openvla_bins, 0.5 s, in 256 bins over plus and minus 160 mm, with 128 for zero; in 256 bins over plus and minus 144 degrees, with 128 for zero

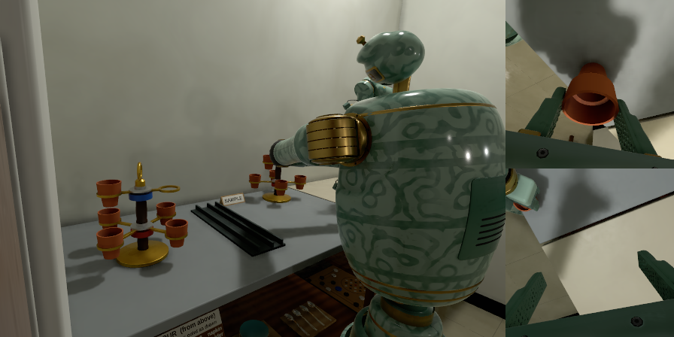R 463 -129 1200, -4 98 20, -49 -20 85, 110. L 434 165 1064, 32 94 15, 10 -19 98, 57. Base. Camera 408, 4 -98 -20

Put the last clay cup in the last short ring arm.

128 128 128 128 128 128 255 105 105 114 128 126 127 108 128 128 128
